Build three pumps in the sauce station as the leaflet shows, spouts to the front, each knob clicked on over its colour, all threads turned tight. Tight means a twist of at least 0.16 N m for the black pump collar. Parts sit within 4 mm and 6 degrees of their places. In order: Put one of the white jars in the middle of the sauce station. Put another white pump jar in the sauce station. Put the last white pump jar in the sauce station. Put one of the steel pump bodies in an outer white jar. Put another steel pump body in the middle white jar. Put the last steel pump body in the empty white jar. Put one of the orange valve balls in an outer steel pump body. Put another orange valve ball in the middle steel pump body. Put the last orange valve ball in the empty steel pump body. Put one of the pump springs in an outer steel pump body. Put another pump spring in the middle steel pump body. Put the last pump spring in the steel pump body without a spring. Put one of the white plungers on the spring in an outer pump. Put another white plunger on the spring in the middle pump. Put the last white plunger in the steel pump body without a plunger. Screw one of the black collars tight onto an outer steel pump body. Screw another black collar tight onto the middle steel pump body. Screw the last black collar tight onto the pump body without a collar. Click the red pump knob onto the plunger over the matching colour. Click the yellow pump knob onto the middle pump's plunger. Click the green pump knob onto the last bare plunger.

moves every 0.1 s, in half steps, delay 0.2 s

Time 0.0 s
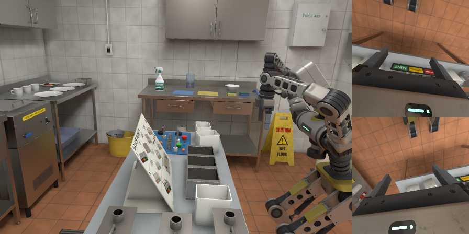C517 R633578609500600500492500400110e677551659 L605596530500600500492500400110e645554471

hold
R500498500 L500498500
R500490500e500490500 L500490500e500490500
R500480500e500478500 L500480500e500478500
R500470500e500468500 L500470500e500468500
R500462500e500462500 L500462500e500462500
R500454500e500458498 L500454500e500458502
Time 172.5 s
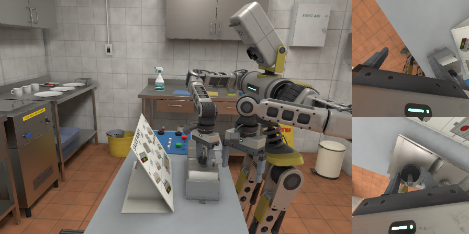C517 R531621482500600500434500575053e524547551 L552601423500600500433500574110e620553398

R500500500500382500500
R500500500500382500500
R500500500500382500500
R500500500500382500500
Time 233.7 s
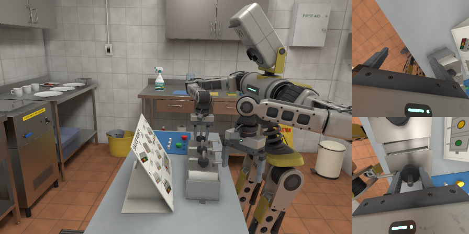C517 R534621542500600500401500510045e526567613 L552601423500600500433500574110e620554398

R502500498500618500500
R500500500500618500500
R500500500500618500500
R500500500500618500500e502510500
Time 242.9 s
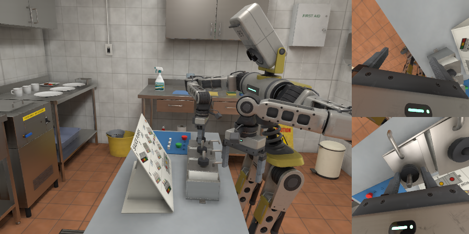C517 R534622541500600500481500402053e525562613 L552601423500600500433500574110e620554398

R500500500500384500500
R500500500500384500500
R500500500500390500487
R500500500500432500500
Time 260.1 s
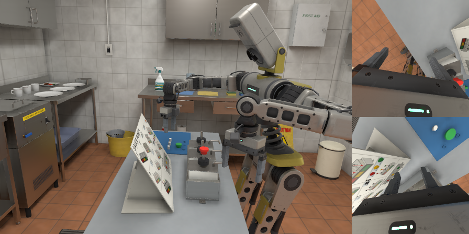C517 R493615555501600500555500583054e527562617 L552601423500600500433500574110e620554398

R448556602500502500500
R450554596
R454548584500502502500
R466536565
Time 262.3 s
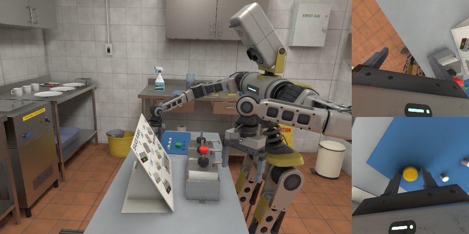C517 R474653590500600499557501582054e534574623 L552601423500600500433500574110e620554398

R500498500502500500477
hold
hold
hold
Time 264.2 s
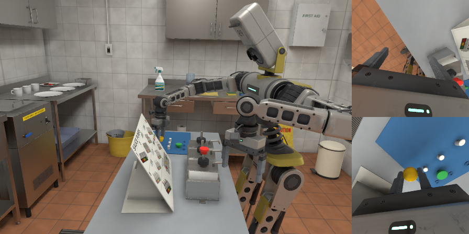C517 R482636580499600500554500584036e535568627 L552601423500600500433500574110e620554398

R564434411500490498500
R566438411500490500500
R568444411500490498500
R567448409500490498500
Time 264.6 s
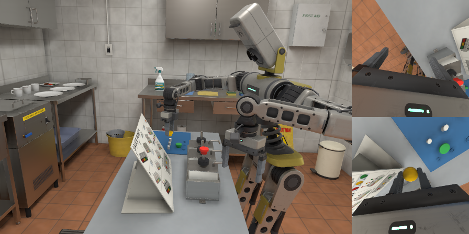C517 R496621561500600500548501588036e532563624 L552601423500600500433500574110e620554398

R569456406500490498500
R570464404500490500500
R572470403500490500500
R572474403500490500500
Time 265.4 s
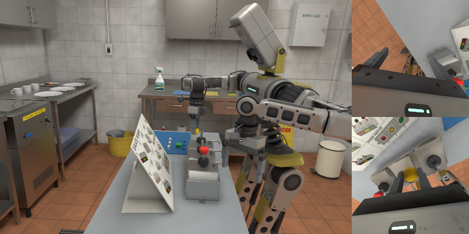C517 R526604521500600500534500594036e519559592 L552601423500600500433500574110e620554398

R511508485
R503504495
hold
hold
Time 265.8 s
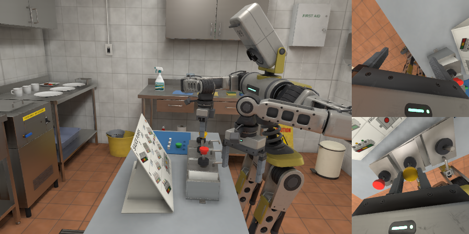C517 R532604512500600500531500595036e518559582 L552601423500600500433500574110e620554398

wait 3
R500508500
R498518498
R498520498
R500516500
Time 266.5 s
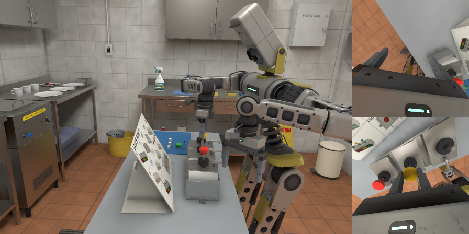C517 R532605512500600500531500595036e518559582 L552601423500600500433500574110e620554398

R500516500
R500518500
R500520500
R500518500
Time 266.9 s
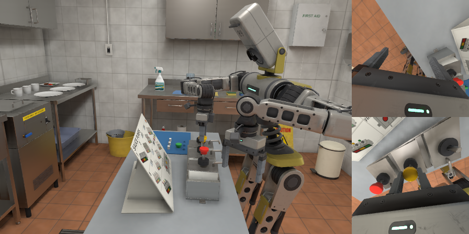C517 R532609512500600500531500595036e518561582 L552601423500600500433500574110e620554398

R500520502
hold
R500510502502500500500
R500504500
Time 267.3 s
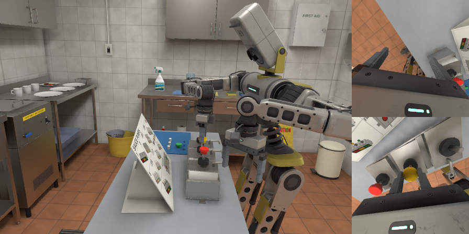C517 R532610512499600499531501595036e518562582 L552601423499600500433500574110e620554398

R500500500
hold
R500498502
hold
hold
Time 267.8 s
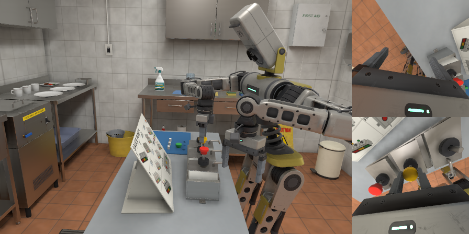C517 R532610512500600500531500595036e518562582 L552601423500600500433500574110e620554398

hold
R500500500500500500514
hold
hold
hold
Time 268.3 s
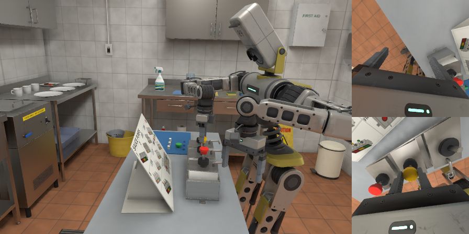C517 R532610512500600500531500595050e518562582 L552601423500600500433500574110e620554398

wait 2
R500476500
R497454505
R485452534
R472468568500502500500
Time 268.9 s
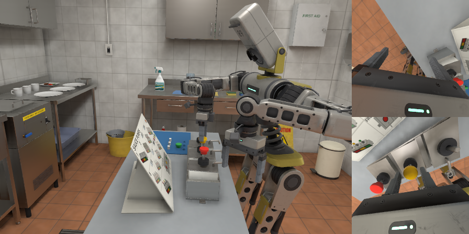C517 R532606512500600500531500595050e518561582 L552601423500600500433500574110e620554398

R464500592
R458532604500502500504
R459548608
R463552609502502500500e545516607
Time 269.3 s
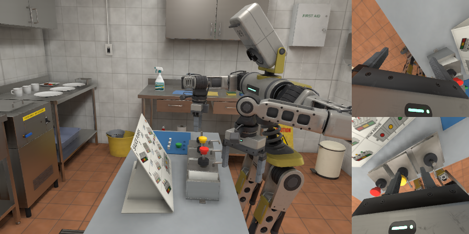C517 R526603527499600499532501595050e519558596 L552601423500600500433500574110e620554398

R468552610502502500500e552508603
R468552610
R470550610
R472550609500502500500
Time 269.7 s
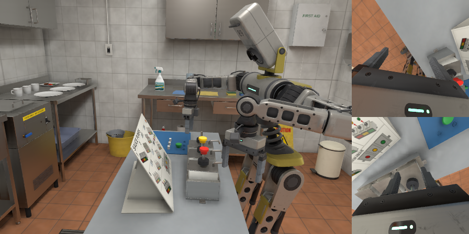C517 R518614551500600500533500594054e529561620 L552601423500600500433500574110e620554398

R472552611
R472552609
R476548602
R480542593
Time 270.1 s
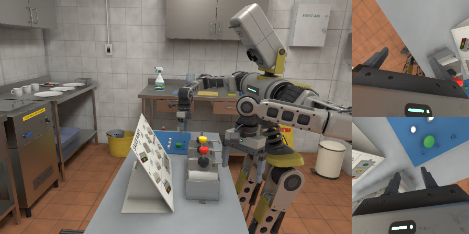C517 R512625575500600500534500594054e544563637 L552601423500600500433500574110e620555398

R485530569
R490520545
R495510522
R497502507
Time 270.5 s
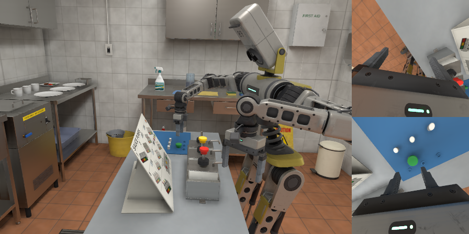C517 R508633593500600499534500594054e555563645 L552601423500600500433500574110e620555398

hold
hold
R500516500e495496495 Le502488500
R500532498
R500546498
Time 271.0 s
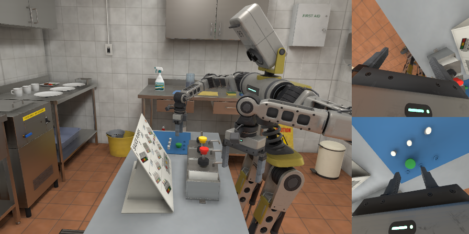C517 R508634595500600500534500594054e556563646 L552601423500600500433500574110e620555398

R500554500
R500554500
R502550500
R500540500
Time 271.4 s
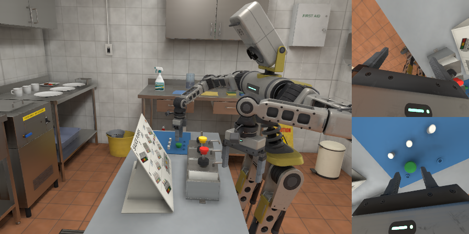C517 R507643595500600500534500594054e554564644 L552601423500600500433500574110e620553398

R500528500
R500516500
hold
hold
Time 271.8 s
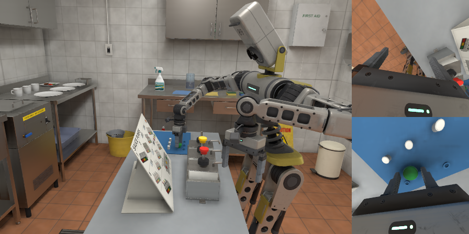C517 R508652595500600500534500594054e553568643 L552601423500600500433500574110e620553398

hold
R500498500500500500477
hold
hold
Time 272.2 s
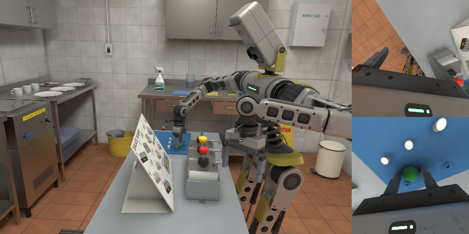C517 R508653595500600500534500594053e553568642 L552601423500600500433500574110e620553398

hold
hold
R500500500500502500493
R500500500500502500504
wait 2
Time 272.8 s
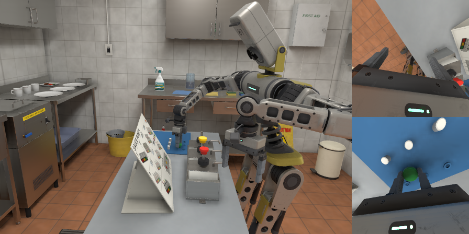C517 R508653595500600500535500594036e553568643 L552601423500600500433500574110e620553398

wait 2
R500478500
R502452498
R508428482
R518412463500498500500
R525404449
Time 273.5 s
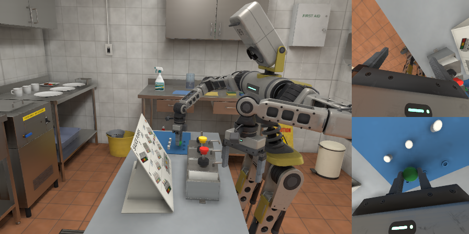C517 R508648595500600500535500594036e554566644 L552601423500600500433500574110e620553398

R531406438
R535408428500498498500e467480481
R536412426
R539420421
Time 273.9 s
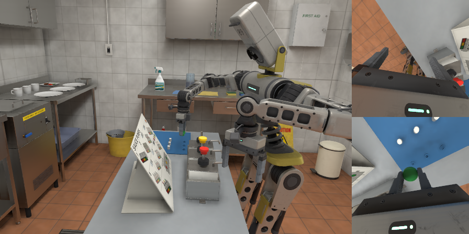C517 R513628584499600500534501594036e553562644 L552601423500600500433500574110e620553398

R544428414500498498500
R546442405
R549456401500498498500
R548472405
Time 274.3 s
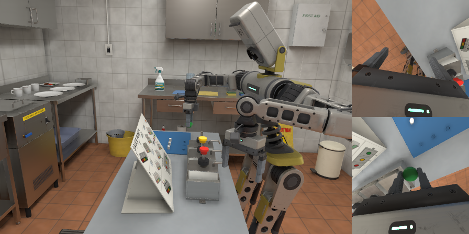C517 R523608564500600500532500595036e538559632 L552601423500600500433500574110e620553398

R542484414500498500500e443492414
R530498436
R520508461
R511508483
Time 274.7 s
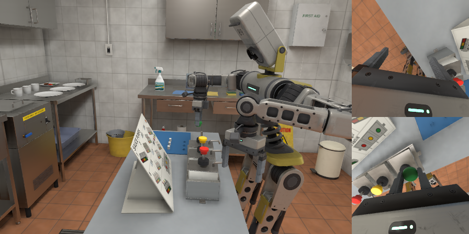C517 R531603547500600500531500595036e527558618 L552601423500600500433500574110e620553398

R503504495
hold
hold
hold
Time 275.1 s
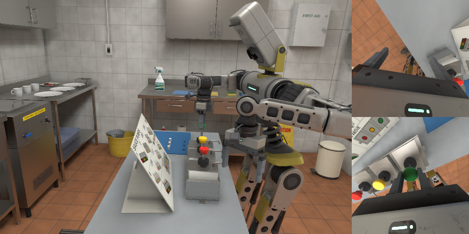C517 R534604541500600500531500595036e525558612 L552601423500600500433500574110e620553398

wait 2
R500508498
R500516498
R500518500
R500518500
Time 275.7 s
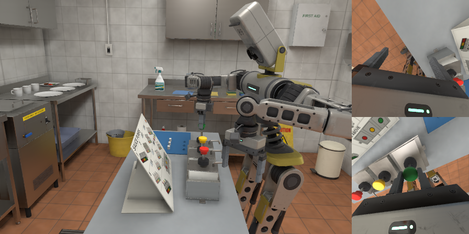C517 R534605541500600500531500595036e525559612 L552601423500600500433500574110e620553398

R500518500
R500518500
R500518500
R500518500
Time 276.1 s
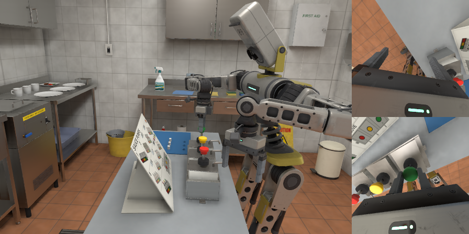C517 R534609541500600500531500595036e525561612 L552601423500600500433500574110e620553398

hold
hold
R500508500
R500502500
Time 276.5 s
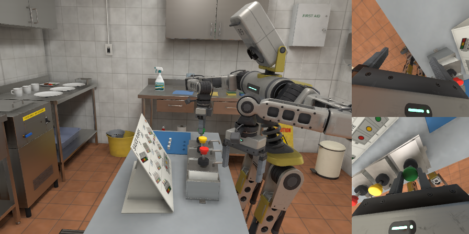C517 R534610541499600500531500595036e525562612 L552601423500600500433500574110e620553398

R500498500
hold
hold
R500498500
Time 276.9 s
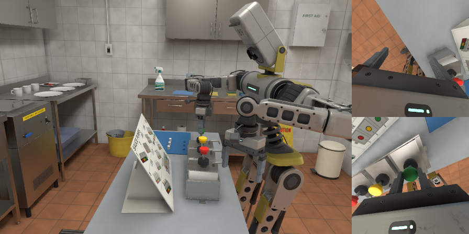C517 R534610541500600500531500595036e525562612 L552601423500600500433500574110e620553398

hold
hold
R500500500500500500514
hold
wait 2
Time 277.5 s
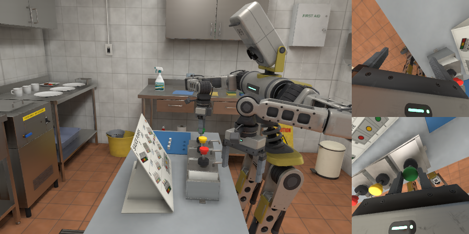C517 R534610541500600500531500595050e525562612 L552601423500600500433500574110e620553398

hold
hold
R502478500
R506456501
R526438498
